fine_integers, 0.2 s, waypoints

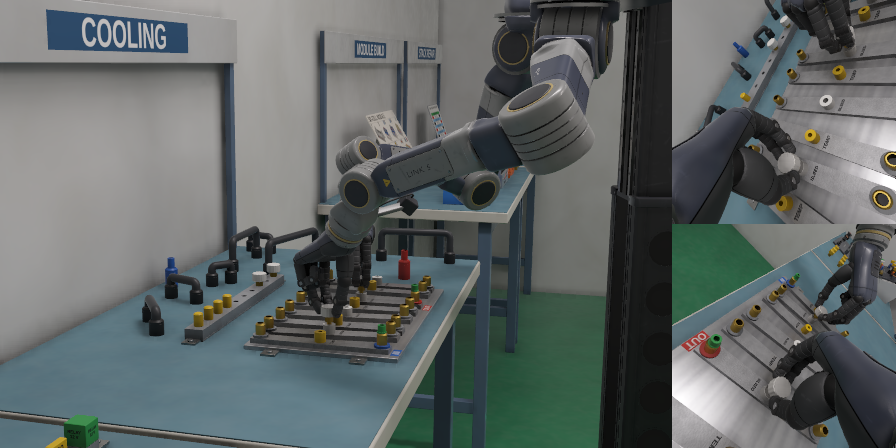R 395 -6 57, -1 0 -100, 6 100 0, 18, tips 14 29 124, 24 62 125, 7 63 125, -9 41 57, -21 41 52. L 444 198 59, 1 1 -100, -63 78 0, 18, tips 16 -30 124, 25 -63 125, 6 -64 125, -10 -41 57, -21 -40 52. Base. Camera 379 1584 440, 4 -98 -18, -100 -4 0
39549,-625,5717,-920,-31352,7,1832,1421,2914,12394,2358,6212,12536,657,6281,12500,-944,4075,5742,-2143,4080,5224,44386,19783,5870,-10404,29529,108,1795,1566,-3012,12392,2467,-6263,12500,641,-6351,12495,-987,-4120,5748,-2145,-4025,5212,0,0,0

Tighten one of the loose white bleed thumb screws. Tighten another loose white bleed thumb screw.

39456,-584,5668,-5677,-30837,5,353,1865,5404,11487,2150,4938,12053,602,5017,12003,-1044,4175,5642,-2122,4100,5153,44382,19718,5903,-5805,30852,118,321,1727,-5360,11514,2235,-5075,12099,606,-5156,12005,-992,-4145,5684,-2138,-4111,5163,10,5,2
